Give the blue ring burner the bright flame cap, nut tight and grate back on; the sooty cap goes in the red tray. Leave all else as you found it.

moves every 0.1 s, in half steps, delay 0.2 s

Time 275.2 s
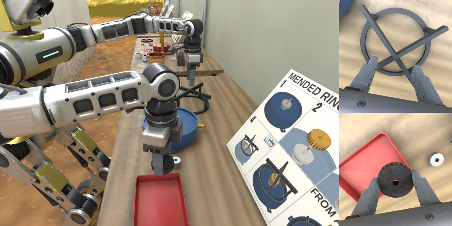C531 R498595340500600500528500596051e429544318 L525587461500600500491500600056e470535508

R499518467
hold
hold
R499498501
hold
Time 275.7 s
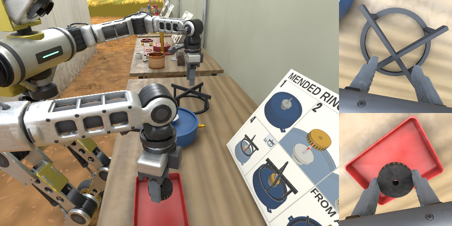C531 R497599331500600500528500596051e427545316 L525587461500600500491500600056e470535508

R500510500
R499530501
R497548500
R499558499
R500552500
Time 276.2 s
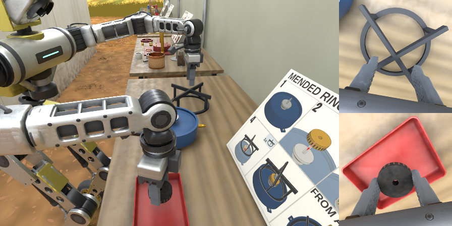C531 R497605331500600500528500596051e426548316 L525587461500600500491500600056e470535508

R500538500
R500520500
hold
hold
hold
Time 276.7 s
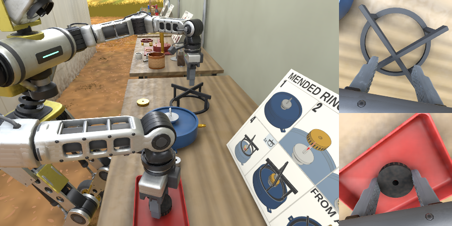C531 R497613331500600500528500596051e426552316 L525587461500600500491500600056e470535508

hold
R500502500500500500515 L475502503500500500522
L445504504
L418504505
R500496500 L400506507
R500484500 L390508508e462496561
R500466500 L387508508
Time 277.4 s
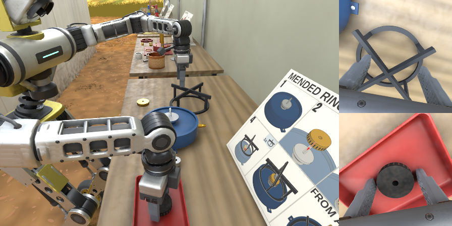C531 R497613331500600500528500596066e426552316 L509589462500600500491500600078e465535519

R500450500 L387514508
R500440500 L390522508
R500450500 L400540507
R500464500 L412554505
R500482500 L443556503
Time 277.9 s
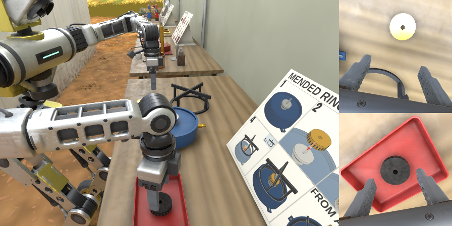C531 R497601331500600500528500596066e426547316 L480594464501600500491500600078e455537532

L473548501e496510507
Re500494500 L492530500
hold
hold
hold
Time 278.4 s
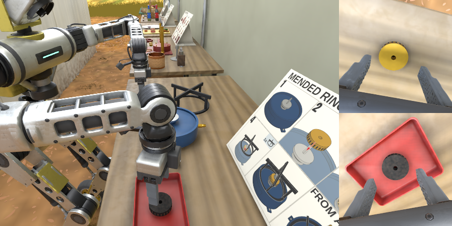C531 R497599331500600500528500596066e426545316 L472604464500600500491500600078e454540534

hold
hold
hold
L501500501
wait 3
L500522497
L501544493
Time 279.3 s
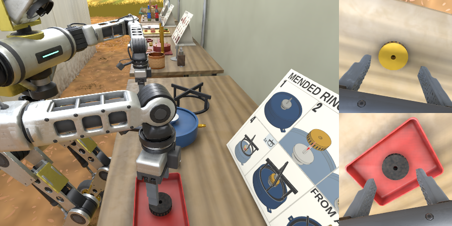C531 R497599331500600500528500596066e426545316 L472604465500600500491500600078e454540534

L500548494
L500540497
L500524500
L500508500
hold
